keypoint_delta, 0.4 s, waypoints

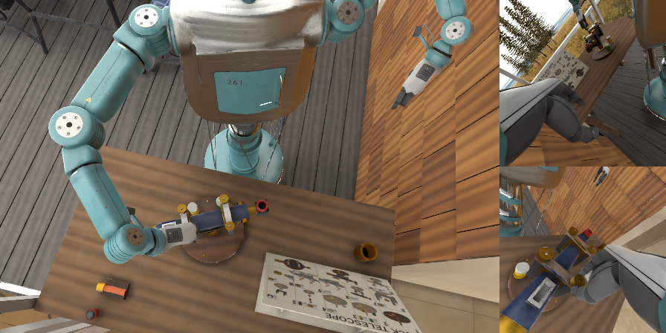R -155 888 114, -1 100 0, 97 1 25, 11, tips 15 29 124, 16 65 125, 6 43 72. L 481 817 525, 0 100 0, 56 0 83, 33, tips 15 -14 124, 15 -80 125, 6 -44 74. Base. Camera 1122, 2 94 34, 100 -2 0

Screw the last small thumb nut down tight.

R499500500513500518489500484t502516495i502484495m500500496 L500500500503500504498500496t500500500i500500500m500500500
